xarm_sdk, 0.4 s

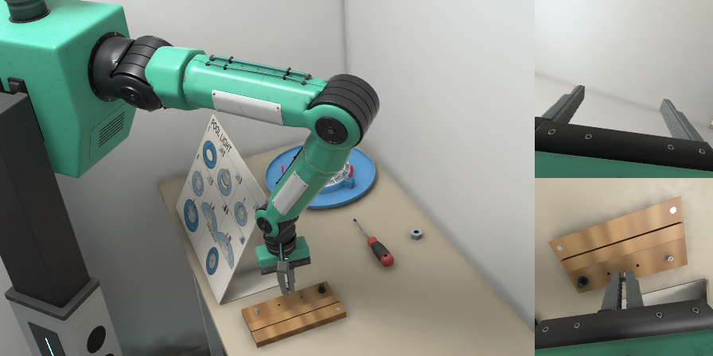R 125 -468 73, 0 -1 -100, -65 76 -1, 7. L 412 -59 407, 57 -78 27, 14 -23 -96, 110. Base. Camera -864 -1083 1202, 69 44 -58, 47 -88 -10
right.set_servo_cartesian([125.0, -468.2, 73.0, -179.3, -0.4, -139.3])
right.set_gripper_position(55)
left.set_servo_cartesian([411.8, -58.7, 407.1, -74.5, -1.1, -144.0])
left.set_gripper_position(850)
base.move(0.0, 0.0, 0.0)

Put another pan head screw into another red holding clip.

right.set_servo_cartesian([222.8, -509.1, 89.0, -179.5, -0.4, -139.8])
right.set_gripper_position(3)
left.set_servo_cartesian([412.4, -59.6, 406.8, -74.6, -1.1, -144.0])
base.move(-0.1, 0.0, 0.0)
